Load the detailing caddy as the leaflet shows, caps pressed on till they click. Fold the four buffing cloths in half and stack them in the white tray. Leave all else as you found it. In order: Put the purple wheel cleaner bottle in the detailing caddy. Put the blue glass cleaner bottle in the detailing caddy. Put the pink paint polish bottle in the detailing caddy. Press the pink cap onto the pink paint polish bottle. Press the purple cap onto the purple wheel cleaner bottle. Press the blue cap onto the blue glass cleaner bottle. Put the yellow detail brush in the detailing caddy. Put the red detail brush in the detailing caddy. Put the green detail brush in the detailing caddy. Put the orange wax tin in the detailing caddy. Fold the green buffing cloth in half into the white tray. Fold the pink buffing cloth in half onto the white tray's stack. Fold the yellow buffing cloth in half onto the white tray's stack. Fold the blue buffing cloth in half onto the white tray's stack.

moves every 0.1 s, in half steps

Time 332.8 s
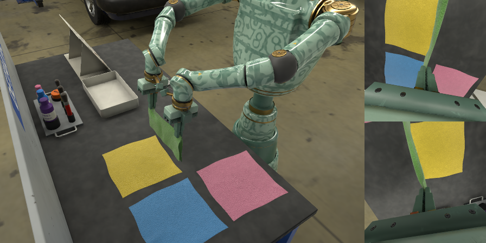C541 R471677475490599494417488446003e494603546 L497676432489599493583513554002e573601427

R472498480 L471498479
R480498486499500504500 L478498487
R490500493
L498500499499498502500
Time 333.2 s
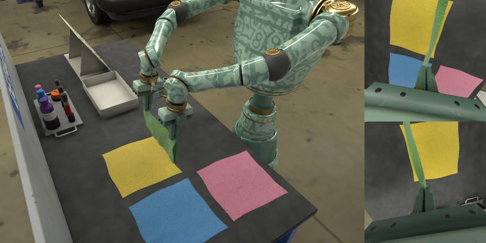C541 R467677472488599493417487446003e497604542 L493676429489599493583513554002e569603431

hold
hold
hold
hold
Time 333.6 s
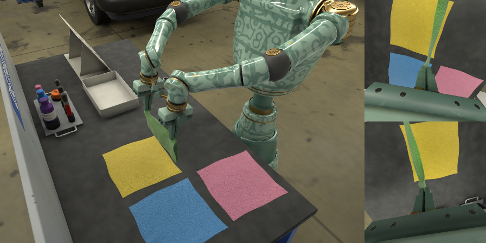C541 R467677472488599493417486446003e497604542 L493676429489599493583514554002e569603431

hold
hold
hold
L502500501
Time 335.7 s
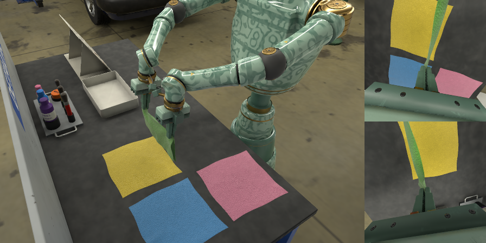C541 R464677476488599493417486446003e494604545 L490676433489599493583514554002e567603434

B505468499
B506461499
B508455499
B509450499
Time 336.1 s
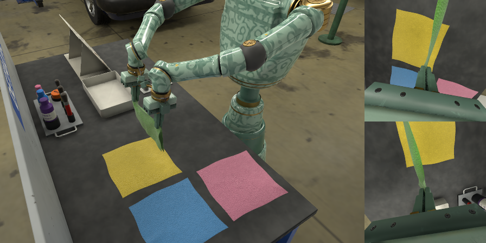C541 R451677490488599493417486446003e483604558 L477676447488599493583514554002e555603447

B509446499
B510442499
B510439499
B511436498
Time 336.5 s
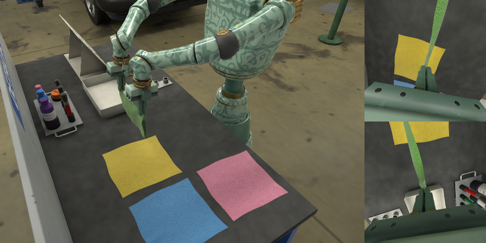C541 R433677510488599493417486446003e466604577 L459676467489599493583514554002e537603465

B511434498
B511434499
L503498500 B511433499
R503498500 B511434498
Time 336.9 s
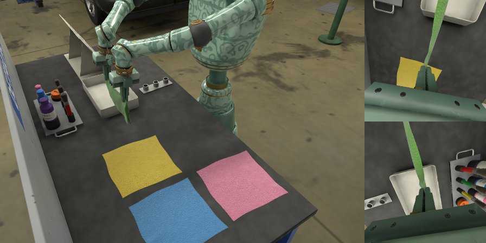C541 R413677532488599493416486447003e446604599 L439676489489599493583514553002e517603487

B511436498
B510441499
B510443499
B509449499
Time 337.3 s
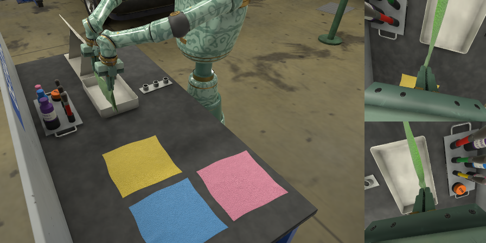C541 R395677552488599493416486447003e428604619 L420676509489599493584514553002e499603507

B508453499
B506460499
B505466499
B505473499
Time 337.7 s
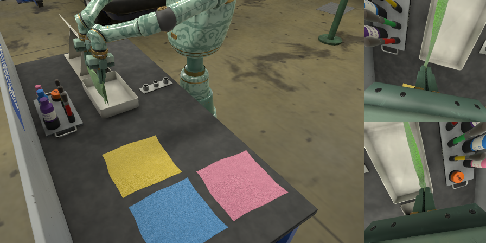C541 R383677565488599493416486447003e416604633 L409676522489599493584514553002e486603521

B504480500
B502488500
hold
hold
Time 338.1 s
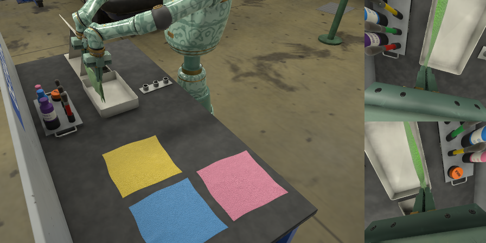C541 R380677569488599493416486447003e411604638 L406676526489599493584513553002e482603526

hold
hold
hold
hold
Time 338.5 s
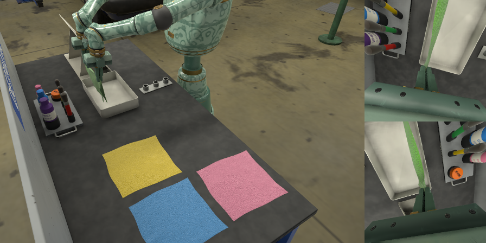C541 R380677568488599493416486447003e412604638 L406676525489599493584513553002e482603525

hold
hold
hold
hold
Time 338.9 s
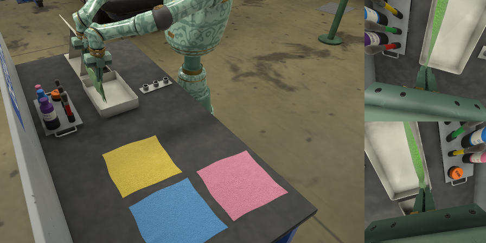C541 R380677568488599494416486447003e412604638 L406676525489599493584514553002e482603525

hold
hold
hold
hold
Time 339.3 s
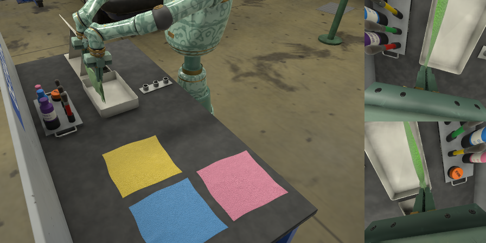C541 R380677568488599494416486447003e412604638 L406676525489599493584514553002e482603525

hold
hold
hold
hold
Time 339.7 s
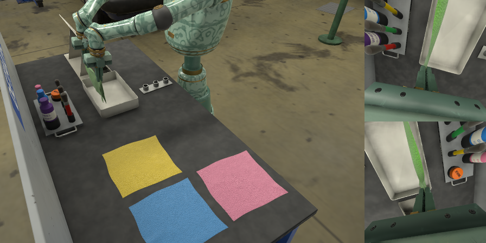C541 R380677568488599494416486447003e412604638 L406676525489599493584514553002e482603525

hold
hold
hold
hold
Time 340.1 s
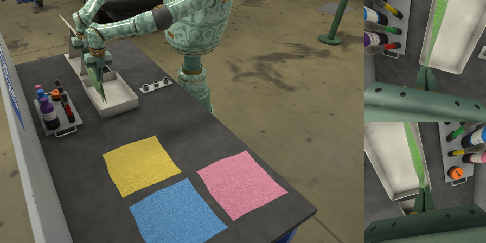C541 R380677568488599494416486447003e412604638 L406676525489599493584514553002e482603525

hold
hold
hold
R498508499 L498506499
R496518499499500502500 L494516498499500502500
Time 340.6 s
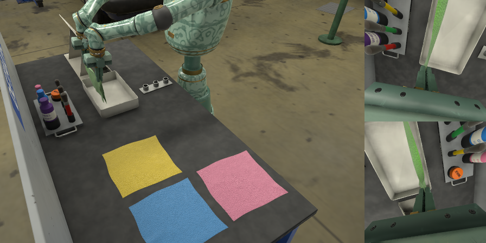C541 R380678568488599494416486448003e412604637 L406677525489599493584513553002e482603526

R494526498498500503500 L491526496498500503500
R494532498498500503500 L490532498
R497536498498500503500 L494536498498500503500
R498538499498500503500 L497538500497500505500
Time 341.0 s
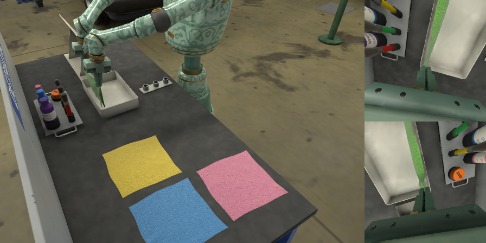C541 R379685568486599492416484448003e414608636 L404684524487599492584515553002e480607530

R503536502497500505500 L502536501497502505500
R508534506497500505500 L507534505498502506500
R513532509497500505500 L513532509498500506500
R519530511497500505500 L519530511495498507500
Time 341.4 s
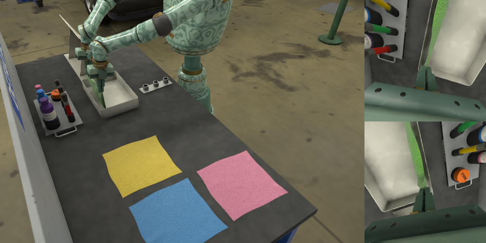C541 R380693569483598490417480448003e415612637 L405692525483598490583520552002e482612530

R522526513497500505500 L524528512495500507500
R524522514495500507500 L527524514497500505500
R525522517495500507500 L526522516498500506500
R526522516497500505500 L524522514497500505500e517500483
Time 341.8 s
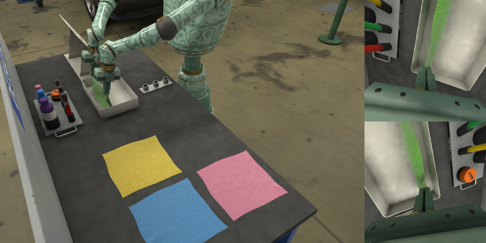C541 R385698572479597487418475449003e412615643 L410698528479597487582525551002e487613525

R522520513498500503500e495502514 L522520513497500505500e512500486
R516516511498500503500 L519516511497500505500e510502490
R513512509498500503500 L514512508
R510510507 L509508504499500502500
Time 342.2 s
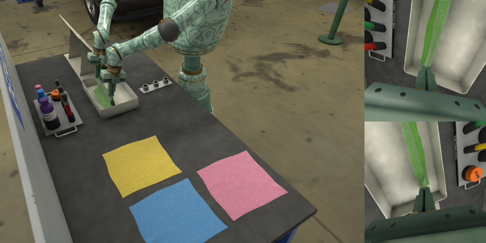C541 R389702574476596485419472449003e412615646 L414701531476596485581529551002e489614522

R505504503499500502500 L507504505
hold
hold
hold
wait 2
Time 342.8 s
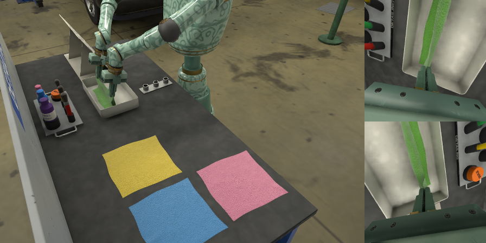C541 R390703575475596484419471449003e412616647 L415702531476596485581529550002e489614522

R500496500
hold
hold
hold
R507506505499500502500 L505506503499500502500
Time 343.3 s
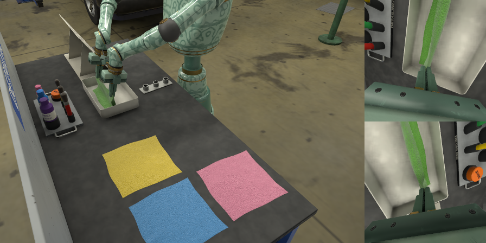C541 R390702575475596484419471449003e411615647 L415702531476596485581529550002e489614522

R511514508 L510512507498500503500
R516520511499500504500 L518520510497500505500
R520524514498502506500 L521524512495500507500
R522528513497500505500 L522526513497500508500
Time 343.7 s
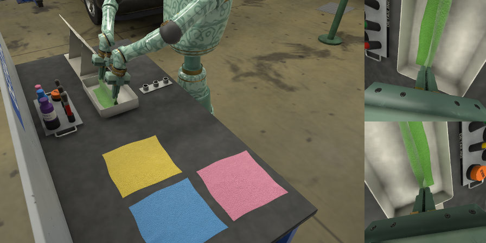C541 R393707577472595484419468450003e412618649 L418706533472595483580533550002e491616521

R522528513497500505500 L522526513497500505500
R524526514497500505500 L524524514497500505500
R523526516497500505500 L524524514497500505500
R523526516497500505500 L522526513497500505500
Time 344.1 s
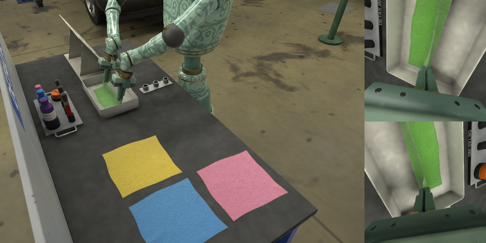C541 R398713580469593481421464451003e413622651 L423712536469593481579537549002e494620521

R521526515497500505500 L522524513497500505500
R521522512497500505500 L521520512497500505500
R519518511 L518518510
R514512508500500503500 L513514506499500502500
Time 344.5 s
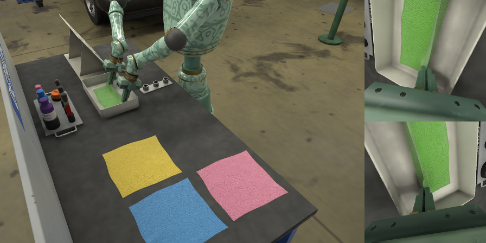C541 R402717582467592479422460452003e414625653 L427716539466592479578540548002e496623521

R508510506500500503500 L511510505499498502500
R505506503
L502500501499500502500
hold
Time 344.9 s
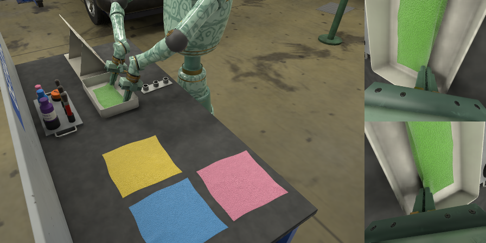C541 R404719583465591479422459452003e415627654 L428718540465591478577541548002e497625521

hold
R500498500500500500513 L500498500500500500514
hold
hold
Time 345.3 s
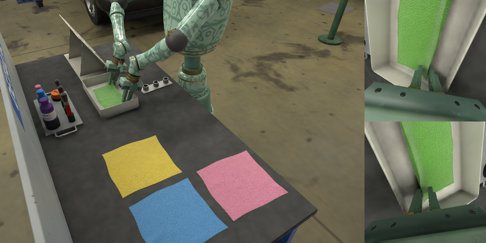C541 R403719583466591479422460452016e415627654 L428718540465591478577541548016e497625521

hold
R502498501 L502498501
R507486505 L507486505501500498500
R511470508502500497500e484478508 L514472508503500495500
R516456509504500491500e477466508 L516456509507500490500e499464477
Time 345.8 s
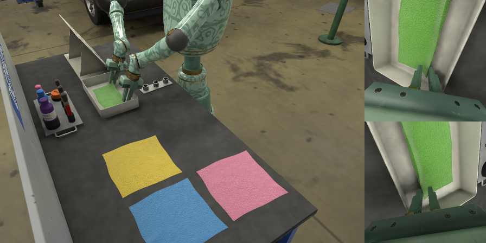C541 R405716584466592479422460451016e413624655 L430715541467592479578539549016e497623519

R515448510508500486500 L514448508509500487500e494456477
R510444507510500482500 L510446507510502482500
R509446504511500481500 L509448504511500481500
R513454502512500479500 L512454504512500479500
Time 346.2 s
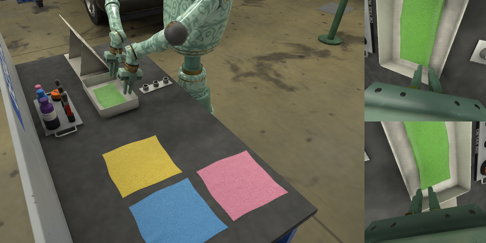C541 R407705586477596485418473450016e409616656 L432704542477596486582527551016e496614515

R520462502514500480530 L517462504512500479530
R534470500514500480500 L533470501512502479500
R549474496511500481500 L548474497512502479500
R553482494510500482500 L552480495511500484500
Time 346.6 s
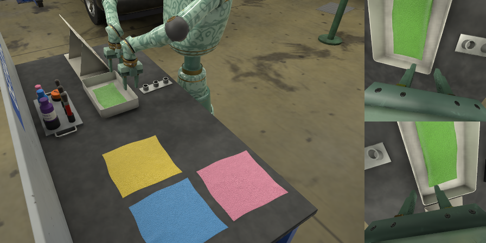C541 R414698586492600495415490448046e408611653 L439697542492600495585509552046e498608511

R548488495509502487500 L548486495509500487500
R538492495506502492500 L538492495505500489500
R527496497503500495500 L527496497503500492500
R516498499 L514498500
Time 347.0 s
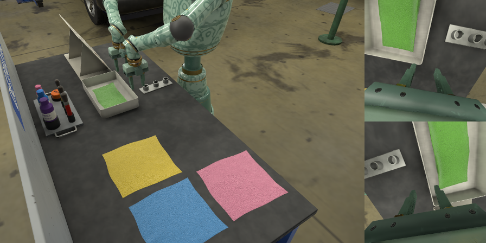C541 R422696584499600500414499448046e409611649 L447695541500600500585500552046e502606508

R506500502501500498500 L504500501
hold
hold
R500498500
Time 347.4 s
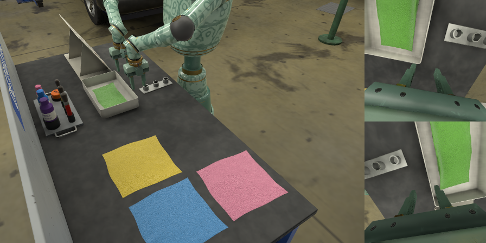C541 R423696585500600500414500448046e409611649 L448695541500600500585500552046e502606508

B500502500
B499505500
B499508499
B498511499
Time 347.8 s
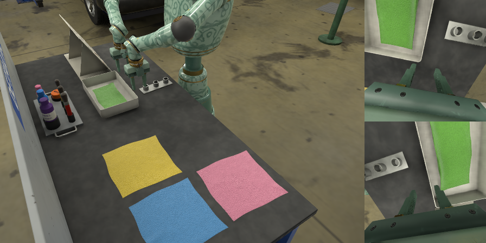C541 R425696583500600500414500448046e410611648 L449695539500600500585500552046e503606506

B497515500
B497519500
B497521499
B496524499
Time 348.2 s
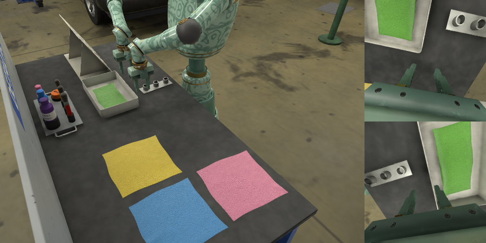C541 R429696577500600500414500449046e415611642 L454695534500600500585500552046e508606500

B496528499
B495531498
B495533498
B494536499
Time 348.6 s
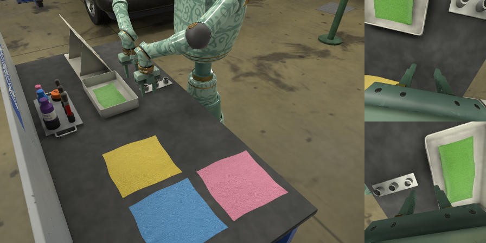C541 R439696566500600500414500449046e424611633 L463695523500600500586500552046e517606490

B494538499
B494540498
B493544498
B493545498
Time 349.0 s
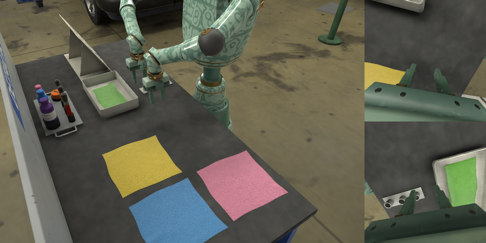C541 R451696553500600500414500449046e436611620 L475695509500600500586500551046e528606477

B492547498
B492549498
B492551498
B492552498
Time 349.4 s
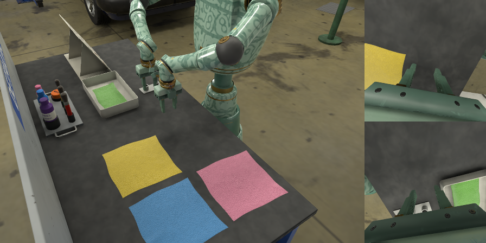C541 R465696537500600500413500450046e450611604 L489695493500600500586500551046e541606460

B492552498
B492554498
B491555498
B491555498
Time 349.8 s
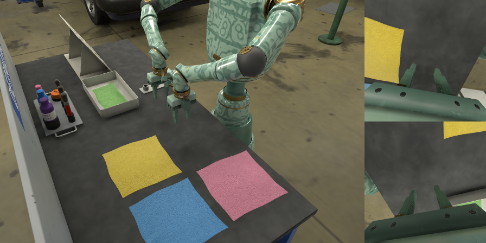C541 R480696519500600500413500450046e465611586 L503695475500600500587500550046e555606443

B491555498
B491556498
B491556497
B492555497
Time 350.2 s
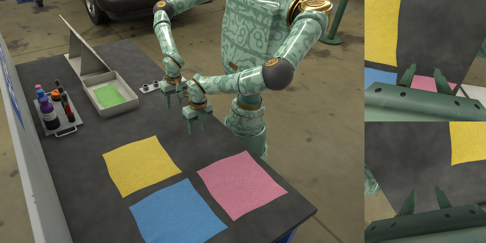C541 R494696503500600500413500451046e481611568 L517695459500600500587500550046e570606424

B492554498
B492553498
B492552498
B492552498
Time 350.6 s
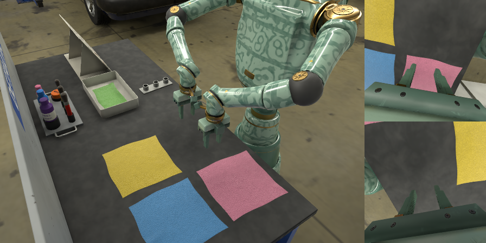C541 R510696483500600500412500452046e496611550 L533695439500600500587500549046e584606405

B492550498
B492548498
B492547498
B493546498
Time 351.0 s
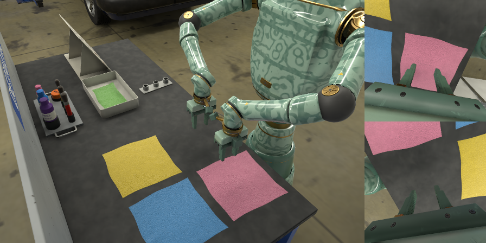C541 R523696467500600500412500452046e510611534 L546695423500600500587500548046e597606389

B493543498
B494540499
B494538499
B494535498
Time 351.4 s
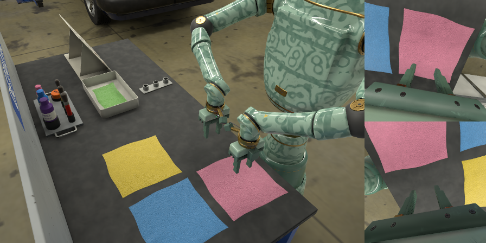C541 R534696454500600500412500453046e522611520 L556695409500600500588500548046e608606375

B495533498
B495530499
B496527499
B496525499
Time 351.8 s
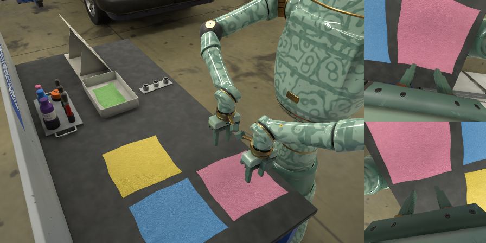C541 R542696444499600500412500453046e530611510 L564695399500600500588500548046e616606364

B497521499
B497517500
B498514500
B498512499
